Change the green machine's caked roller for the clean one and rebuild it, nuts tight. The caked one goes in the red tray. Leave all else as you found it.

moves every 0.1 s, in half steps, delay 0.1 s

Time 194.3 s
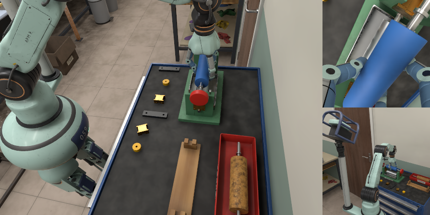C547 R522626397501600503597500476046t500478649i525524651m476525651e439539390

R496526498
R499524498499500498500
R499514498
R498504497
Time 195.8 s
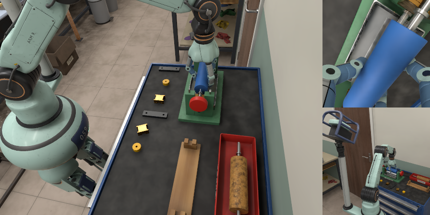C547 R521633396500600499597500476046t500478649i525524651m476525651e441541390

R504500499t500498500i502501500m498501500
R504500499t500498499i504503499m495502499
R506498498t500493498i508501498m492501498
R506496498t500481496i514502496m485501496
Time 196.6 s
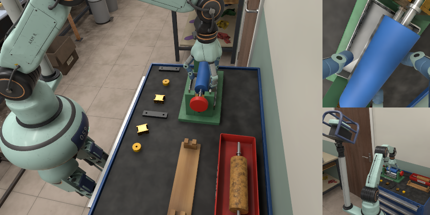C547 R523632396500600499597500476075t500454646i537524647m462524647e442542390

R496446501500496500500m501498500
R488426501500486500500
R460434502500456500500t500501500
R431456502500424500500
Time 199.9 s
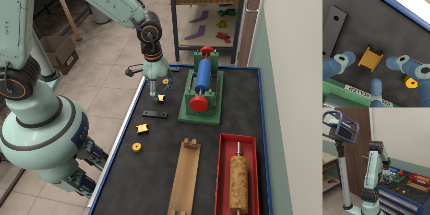C547 R481645397500600500523500597044t500458646i521512647m480512647e419523390

R498524501i498499500
R500524500
R500514500
hold
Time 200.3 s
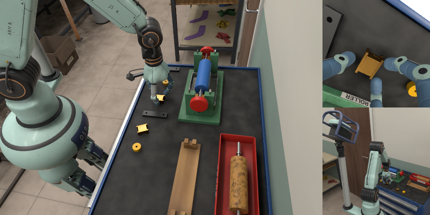C547 R481650397500600500523500597041t500458646i519511647m481511646e422525390

Rm501500500
hold
Rt500507500
Rt500505501
Rt500505501
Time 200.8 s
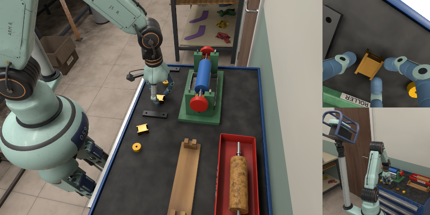C547 R481650397500600500523500597038t500462647i519511647m482511646e422525390

Rt500505501
Rt500506500
Rt500507500
Rt500507500
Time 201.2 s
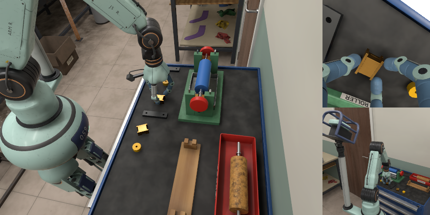C547 R481650397500600500523500597034t500468648i519511647m482511646e422525390

Rt500507500
Rt500508499i499499500m500499500
Rt500510498i499498500m499497501
Rt500512496i499496499m499495500
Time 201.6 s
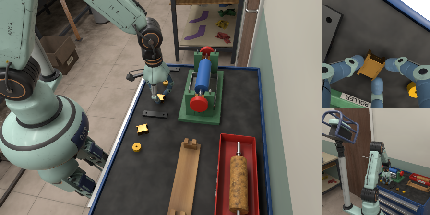C547 R481650397500600500523500597033t500471648i518512647m482512647e422525390

Rt500513495i499494499m500494500
R500502500i498492498m501493499
Rt500513495i497492498m502492498
hold
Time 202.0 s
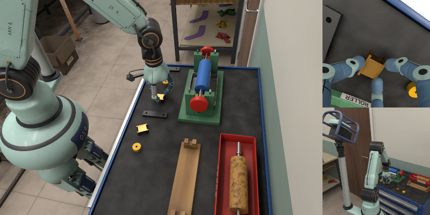C547 R481650397500600500523500597032t500473648i518513647m482512647e422525390

R500496500
R500486500
R500478500
R500472500
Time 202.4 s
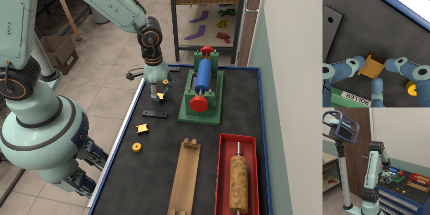C547 R481648397500600500523500597031t500473648i518513647m482512647e421525390

R500476500
hold
hold
hold
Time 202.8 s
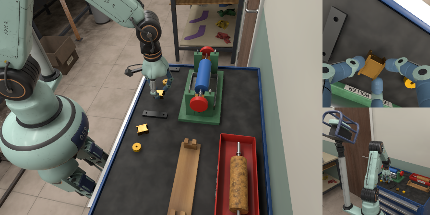C547 R481645397500600500523500597031t500473648i518513647m482512647e419523390

R508490504
R520476511
R541462523502500496500
R560450533504500495500
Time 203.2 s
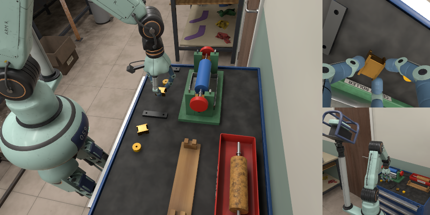C547 R484641399500600500523500597031t500473648i518513647m482512647e419523390

R579438542504500495500
R588432548504500495500
R593428552505500494500
R592428550505502494500
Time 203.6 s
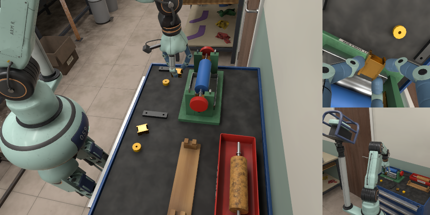C547 R504625410505600503523496597031t500473648i518513647m482512647e424527394

R592428550504500492500
R591436549504500492500
R579472542505500494500
R560512533504500495500
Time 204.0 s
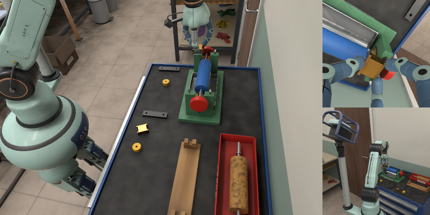C547 R522613420508599506523492597031t500473648i518513647m482512647e432533397

R535530519
R512530506
R500518500
hold
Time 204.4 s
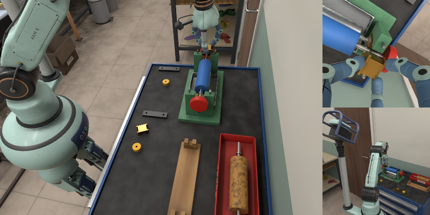C547 R528619423510599507523491597031t500473648i518513647m482512647e439540400

hold
hold
R499502498500500497500
R496504498502500496500
R497504500
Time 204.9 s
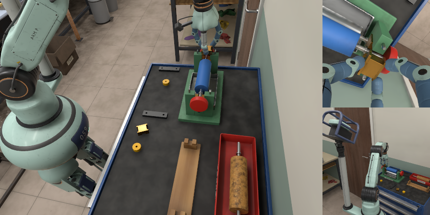C547 R528620423511599508523490597031t500473648i518513647m482512647e438539399

R498504501
hold
R498500504
R498500504
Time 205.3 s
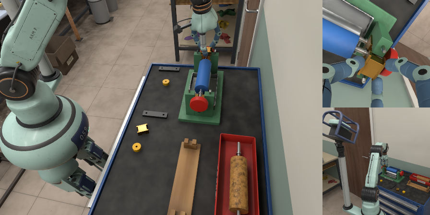C547 R527621423512599508523489597031t500473648i518513647m482512647e438539399

R498502501
R501504502496500505500
R504506502494498512500
R505506504493498515500
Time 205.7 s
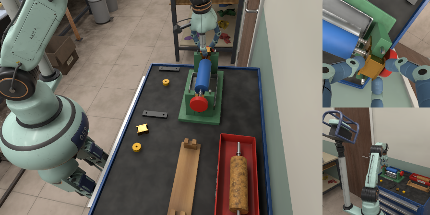C547 R527621423511599507523491597031t500473648i518513647m482512647e439540400

R504504502492498513500
hold
R501500502
R500498500498500501500
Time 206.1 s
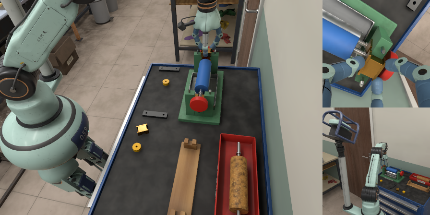C547 R528622424502600502522497597031t500473648i518513647m482512647e444546402

hold
hold
Rt500510497i498495499m502495499
Rt500503499i499498500m500498500
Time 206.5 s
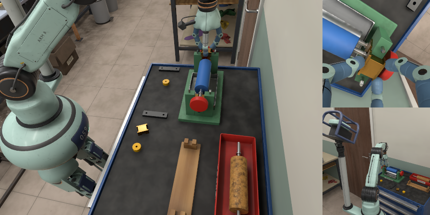C547 R528622424501600502522498597032t500473648i518513647m482512647e444547402

R500500500t500499500i501500500m499500500
Rt500497500i503501500m497501500
Rt500495500i505502500m495502500
Rt500491499i512505499m488506499
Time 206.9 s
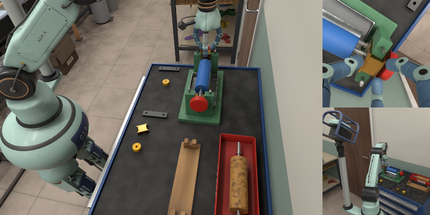C547 R528622424501600502522498597035t500471648i519514647m480513648e444547402

Rt500495499i510504499m491504499
Rt500498499
Ri503500500
Rt500501500
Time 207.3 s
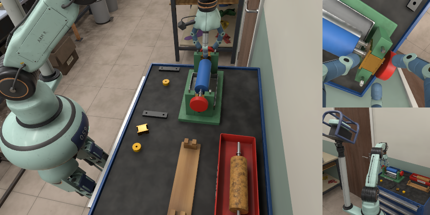C547 R528622424501600502522498597053t500465647i530517647m471517647e444547402

Rt500501500
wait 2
R500496500t500489500i510506500m490506500
R500490500t500477500i520512500m479511500
R500478500t500471500i525515500m474514500
R497470502500508500500
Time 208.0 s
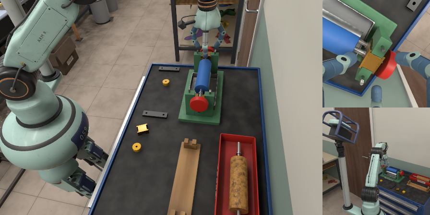C547 R528621424501600502522498597071t500456647i537521647m463522647e444547402

R484472512501544502500i511506499
R469480522501580502500
R460494526501600502500
R458506527501610502500
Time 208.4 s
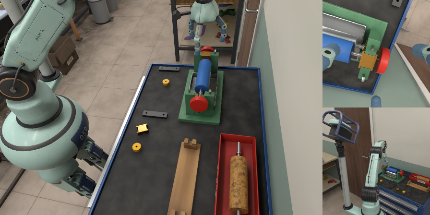C547 R523615427501600502560498580114t500435647i556532647m444532647e439541403

R457514530501614504500
R457516530501616504500
R457514530501614502500
R456514528501614502500
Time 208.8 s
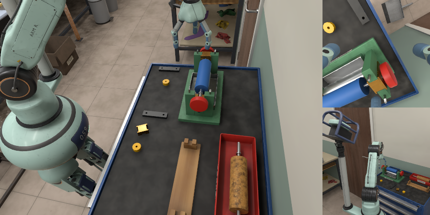C547 R514618433501600501600499507114t500435647i557532646m444532647e433536405

R455514529500616503500
R456516528500614503500
R457522530501616502500
R456528528501614502500
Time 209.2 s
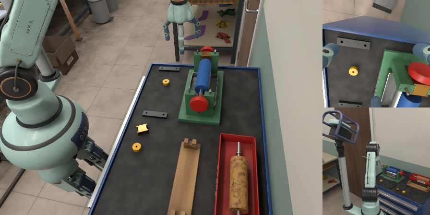C547 R505621439500600500577500436114t500435647i557532646m443532647e429533407

R456542528501614502500
R459560529500610500500
R469580522498582501500
R480590514498554501500
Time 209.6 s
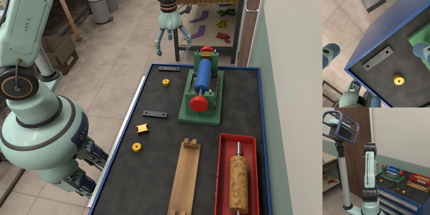C547 R495633446500600500495500400114t500435647i557532646m443532647e427533411

R492574506500526500500
R497548500
R499522498
hold
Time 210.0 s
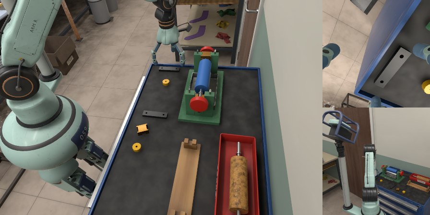C547 R493646447500600500477500403115t500435647i557532646m443532647e430536413

hold
hold
R499510498
R498520497
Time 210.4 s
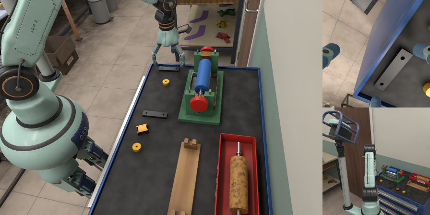C547 R493648447500600500478500403115t500435647i557532646m443532647e431537413

R499526498
R499524498500502500500
R499514498
R500504500
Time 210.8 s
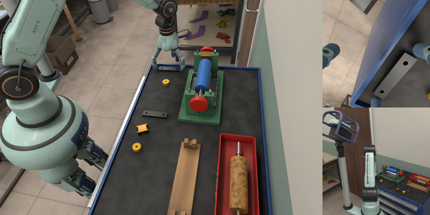C547 R493652446500600500477500403115t500435647i557532646m443532647e432538414

hold
Rm500501500
hold
R500500500
R500496500
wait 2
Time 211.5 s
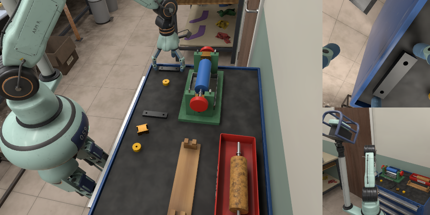C547 R493652446500600500477500403115t500435647i557533646m443533647e432538414

hold
hold
R500502500
hold
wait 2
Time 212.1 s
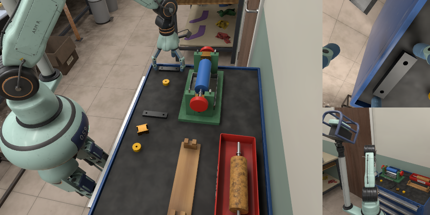C547 R493652446500600500477500403115t500435647i557533646m443533647e432538414

Ri490495500m510494500
hold
Rm508495500
Ri493496500m507496500
Ri489495500m511495499
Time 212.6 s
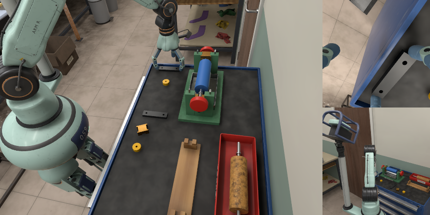C547 R493652446500600500477500403106t500435647i551529646m449528647e432538414

Ri485494500m514495499
Ri482494499m517496499
Ri480496499m519497499
Ri479499499m520500499
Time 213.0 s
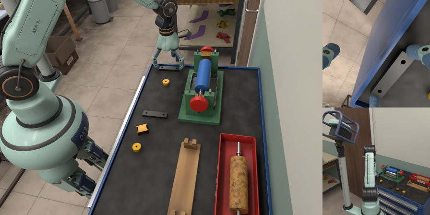C547 R493652447500600500477500403103t500435647i550526646m450526646e432538414

hold
hold
R500490500
R500480500
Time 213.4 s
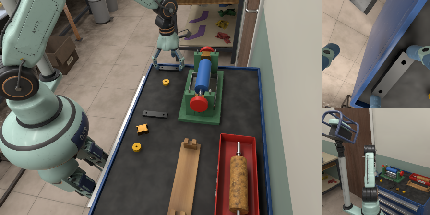C547 R493651447500600500477500403104t500435647i550527646m450528646e432538414

R500474500
R500472500
R500482500
hold
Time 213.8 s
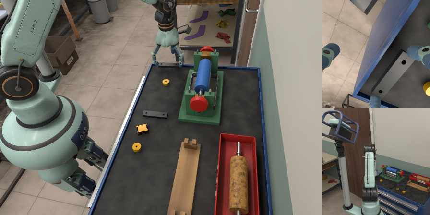C547 R493647447500600500477500403104t500435647i550527646m450528646e430536413

hold
R500486500
R500470500
R500446500
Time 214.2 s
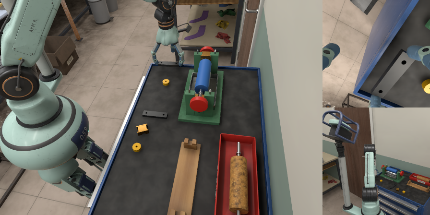C547 R493645447500600500477500403104t500435647i550527646m450528646e430535412

R503422498
R518404490
R538398481
R566418468
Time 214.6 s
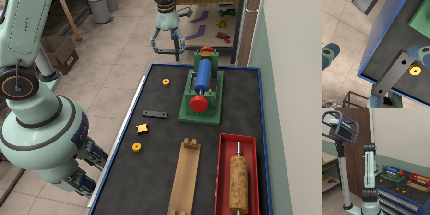C547 R497624444500600500477500403104t500435647i550527646m450528646e425530409

R589446457
R602472450
R604486449
R594492453502500499500
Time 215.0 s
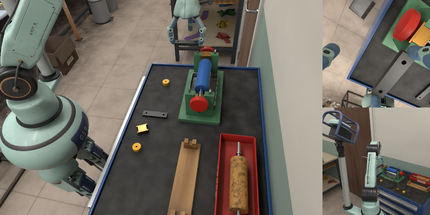C547 R515616436499600500477500403104t500435647i550527647m450528646e433537407

R578494462
R547504477
R522514489
R504510499
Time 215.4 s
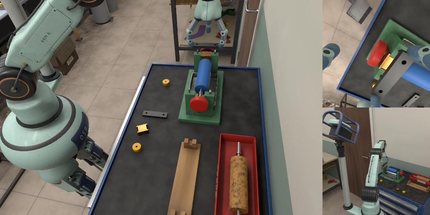C547 R529617429500600501477501403104t500435647i550527647m450528646e446550405

R500504500
hold
hold
hold
R497502500497502500500
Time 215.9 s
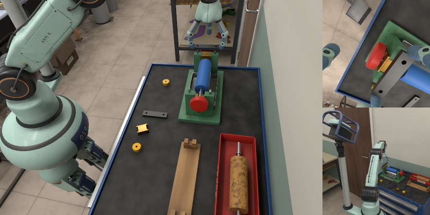C547 R530618428500600501477501403104t500435647i550527647m450528646e446550405

R497504500
R498504501500500500500
R500504500
R500506500
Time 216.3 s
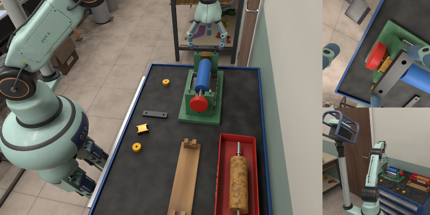C547 R529619429500600500476500403104t500435647i550527647m450528646e446550405

R500506500
R500506500
hold
hold
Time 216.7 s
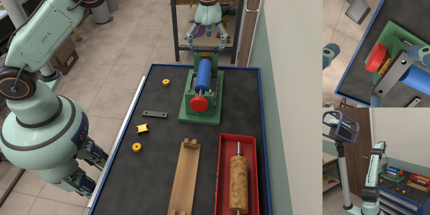C547 R529620428500600500476500403104t500435647i550527647m450528646e446550405

hold
R499506498
R500510500
R500510500
R500508500
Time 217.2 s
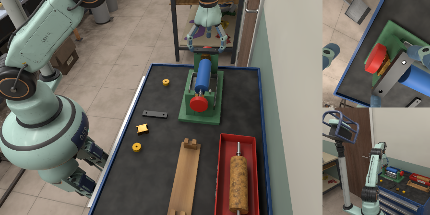C547 R529622428500600500476500403104t500435647i550527647m450528646e446551405

R500506500
R500504500
hold
hold
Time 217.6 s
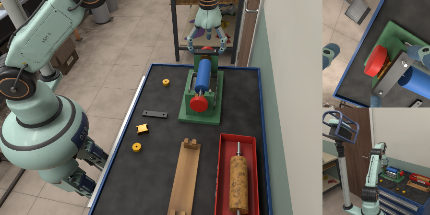C547 R529623428500600500476500403104t500435647i550527646m450528646e446551405

Ri497500500m503499500
R500498500i499500500m501500500
R500496500t500499500i501501500m499501500
R500492500t500496500i502501500m498502500
R498480501t500497500i503502500m497502500
R497474500
